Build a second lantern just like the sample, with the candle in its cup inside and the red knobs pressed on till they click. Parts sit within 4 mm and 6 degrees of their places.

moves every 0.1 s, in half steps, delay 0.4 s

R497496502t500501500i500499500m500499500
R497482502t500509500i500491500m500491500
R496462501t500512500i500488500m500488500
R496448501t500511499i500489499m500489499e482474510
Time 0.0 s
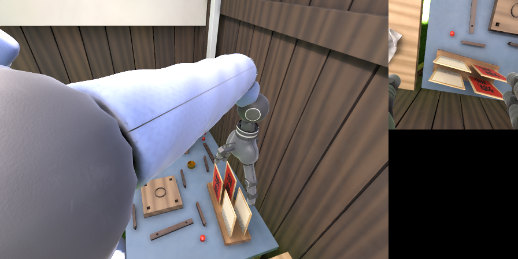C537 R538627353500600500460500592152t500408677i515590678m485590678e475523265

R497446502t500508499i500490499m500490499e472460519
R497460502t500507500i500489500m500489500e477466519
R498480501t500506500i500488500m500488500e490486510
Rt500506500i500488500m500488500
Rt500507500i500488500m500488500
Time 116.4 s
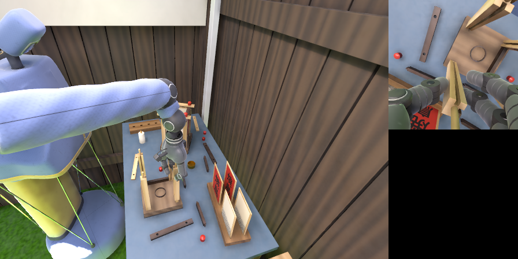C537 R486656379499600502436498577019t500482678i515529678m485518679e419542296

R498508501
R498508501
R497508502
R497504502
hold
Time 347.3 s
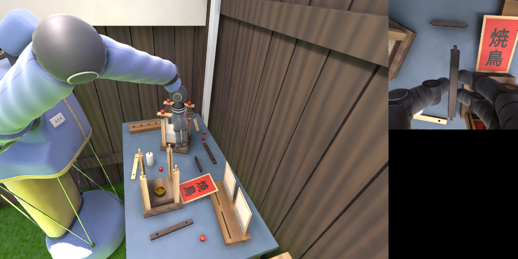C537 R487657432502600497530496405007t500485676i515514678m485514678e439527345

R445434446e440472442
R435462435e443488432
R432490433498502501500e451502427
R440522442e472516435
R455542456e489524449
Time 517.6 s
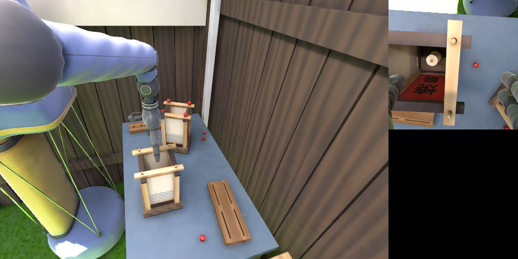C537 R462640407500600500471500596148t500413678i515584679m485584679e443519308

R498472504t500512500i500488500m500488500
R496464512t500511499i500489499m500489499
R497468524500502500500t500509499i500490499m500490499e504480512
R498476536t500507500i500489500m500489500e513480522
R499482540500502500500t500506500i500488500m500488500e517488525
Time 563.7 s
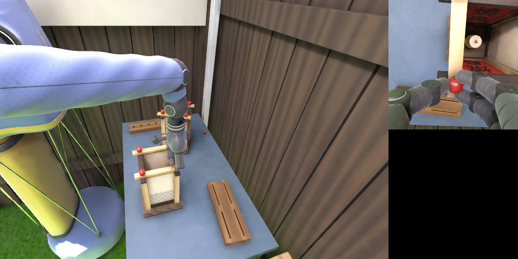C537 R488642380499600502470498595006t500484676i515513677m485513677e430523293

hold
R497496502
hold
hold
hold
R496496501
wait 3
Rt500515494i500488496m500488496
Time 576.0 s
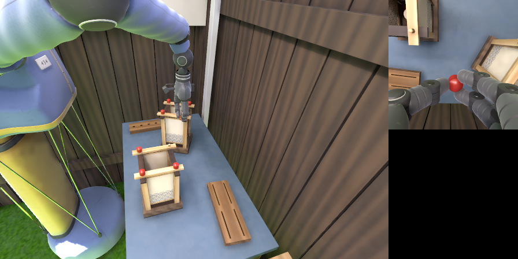C537 R489623435499600503473497596008t500483676i515515678m485513678e456502336

R480540468e488530469
R492530489e500522490
R498514501
hold
hold
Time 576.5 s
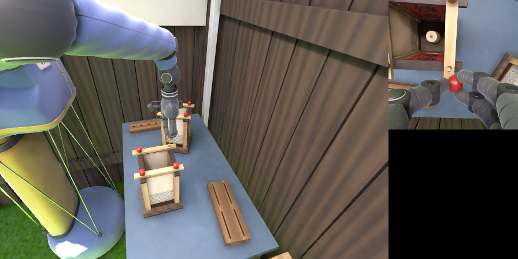C537 R479632412499600502471498596008t500483676i515515678m485513678e445509315

hold
hold
hold
R498496504
hold
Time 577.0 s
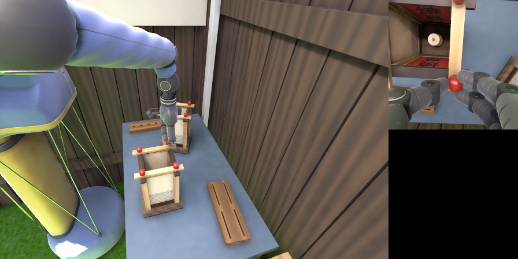C537 R478636410499600502471498596008t500483676i515515678m485513678e446512314

hold
hold
R497500502
R497504502
R497506502
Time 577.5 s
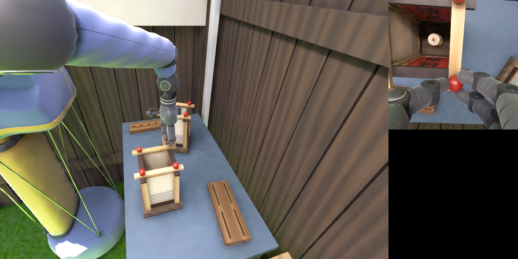C537 R478636410499600502471498596008t500483676i515515678m485513678e446512314

R497504502
R497504502
R497504502
R497504502
R498504501
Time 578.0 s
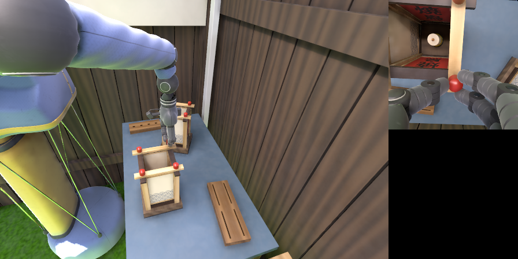C537 R478637410499600502471498596008t500483676i515515678m485513678e446512314

R498504501
R497504502
R497506502
R497506502
R497504502
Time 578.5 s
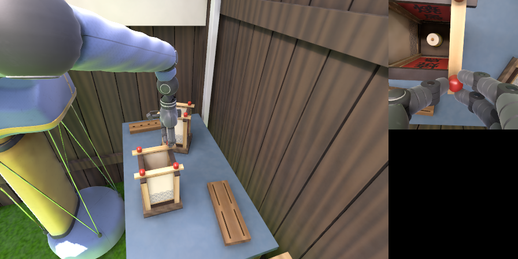C537 R478639410499600502471498596008t500483676i515515678m485513678e447513314

R497496502
hold
R498498501
hold
hold
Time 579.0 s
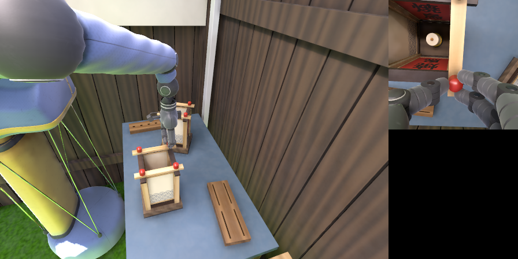C537 R478641411499600502471498596008t500483676i515515678m485513678e447515315

hold
R497500502
R497502502t500519492i500482493m500487494
R497506502t500527486i500476488m500480490
R497508502i500476488
R497512499t500528486
R497514499
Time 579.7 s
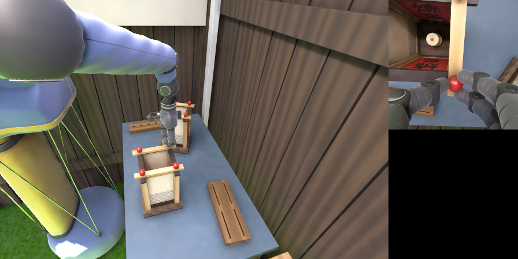C537 R478641410499600502471498596008t500483676i515515678m485513678e447515314

R497516502t500527486
Rt500528485i500478490m500480490
R496512501
R497510499
R497502499
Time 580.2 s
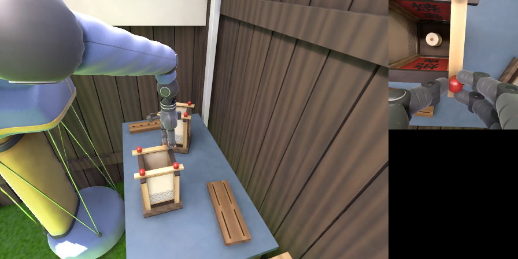C537 R478642410499600502471498596006t500484675i515514677m485511676e447515314

R496496501
R494494502
hold
hold
hold
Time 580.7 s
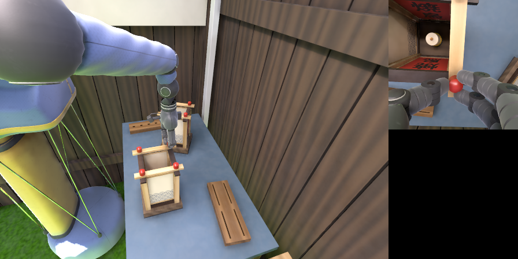C537 R478642410499600502471498596006t500484675i515514677m485512676e447516314

hold
hold
Rt500519491i500485494m500486494
Rt500504498i500496499m500497499
Rt500499500i500501500m500501500
Rt500498500i500502500m500502500
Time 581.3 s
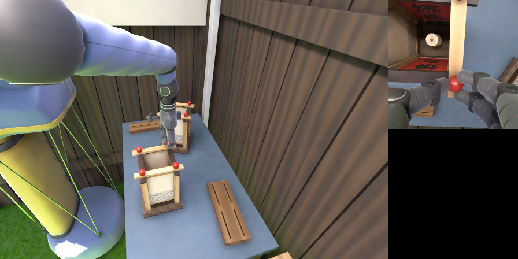C537 R478641410499600502471498596007t500484675i515515677m485512676e447515314

Rt500497500i500503500m500503500
Rt500496500i500505500m500506500
Rt500495500i500506500m500509501
hold
Rt500498501
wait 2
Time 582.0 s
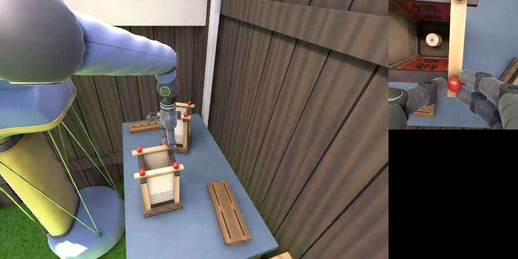C537 R478641410499600502471498596015t500479676i515519677m485516677e447515314

hold
R498478501t500493500i500506501m500506501
R497458502t500485500i500515501m500515501
R491434504t500484500i500516500m500516500e482468491
R483418507t500489500e478458493
R468410510e475460488
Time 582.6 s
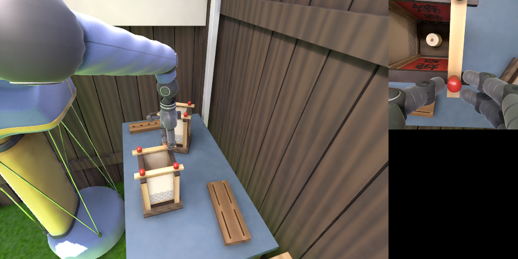C537 R478641410499600502471498596025t500475677i515524678m485523678e447515314

R452412511e474464487
R443418516m500501500e475464488
R441430517e478466493
R451454514e481462501
R465480510e483462504
